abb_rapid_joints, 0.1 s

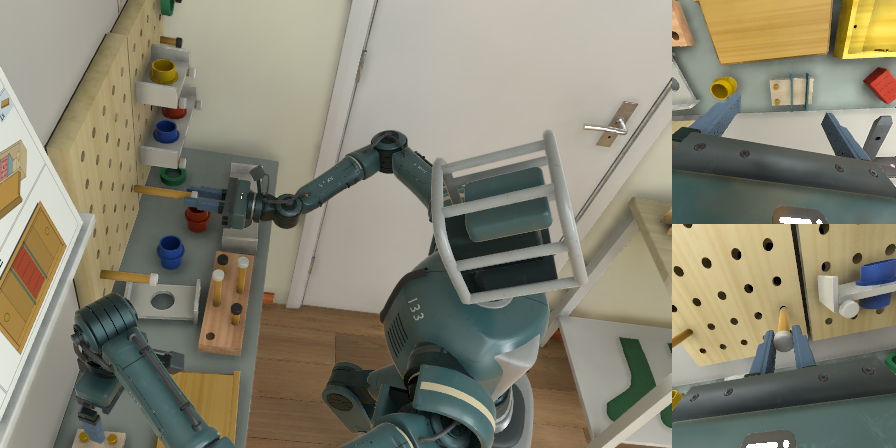R joints 74 50 -91 108 -26 -45 -75, 623 -154 194, 96 27 2, 27 -96 0, 22. L joints 114 50 -101 80 104 -101 29, 511 328 243, 0 0 -100, 0 100 0, 110. Torso joints 250. Base. Camera 228 693 1133, 6 -69 -72, -94 -28 18
T_ROB_R: MoveAbsJ [73.8,50.0,-91.2,108.1,-25.7,-45.1,-75.1], vmax, fine, tool0;
T_ROB_R: g_MoveTo 22.4;
T_ROB_L: MoveAbsJ [114.3,50.4,-100.6,79.9,103.7,-100.9,29.4], vmax, fine, tool0;
T_ROB_L: g_MoveTo 110.0;
Set_torso [250.4];
Set_base [0.0,0.0,0.0];

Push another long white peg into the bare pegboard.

T_ROB_R: MoveAbsJ [73.9,48.5,-91.0,105.8,-25.6,-44.1,-74.9], vmax, fine, tool0;
T_ROB_R: g_MoveTo 1.5;
Set_base [0.2,0.0,0.0];
